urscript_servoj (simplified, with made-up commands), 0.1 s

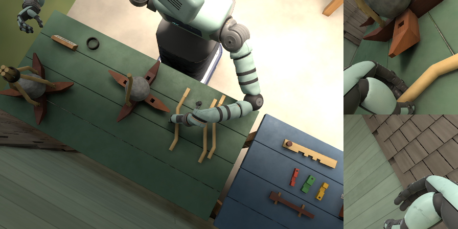R joints 95 122 -87 94 37 62 116, 510 -453 402, 31 94 11, 81 -32 48, 27, tips 13 20 105, 18 59 105, 3 59 105. L joints 52 56 -26 110 103 -87 8, 526 165 13, 0 0 -100, -42 91 0, 14, tips 13 -25 104, 18 -52 105, 3 -52 105. Torso joints 122. Base. Camera 715 244 1370, -15 -8 -99, -46 89 -1
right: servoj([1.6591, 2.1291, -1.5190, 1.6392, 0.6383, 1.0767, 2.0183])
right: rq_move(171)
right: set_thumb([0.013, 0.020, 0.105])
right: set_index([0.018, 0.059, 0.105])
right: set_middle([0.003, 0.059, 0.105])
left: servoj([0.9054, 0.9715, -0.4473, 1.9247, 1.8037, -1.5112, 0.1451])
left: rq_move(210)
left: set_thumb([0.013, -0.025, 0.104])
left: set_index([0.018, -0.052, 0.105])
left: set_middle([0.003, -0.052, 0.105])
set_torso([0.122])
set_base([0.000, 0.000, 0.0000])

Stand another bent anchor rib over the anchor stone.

left: servoj([0.9109, 0.9749, -0.4469, 1.9247, 1.8102, -1.5138, 0.1481])
left: rq_move(255)
left: set_thumb([0.013, -0.037, 0.101])
left: set_index([0.017, -0.046, 0.103])
left: set_middle([0.003, -0.050, 0.104])
set_base([0.000, 0.000, -0.0001])
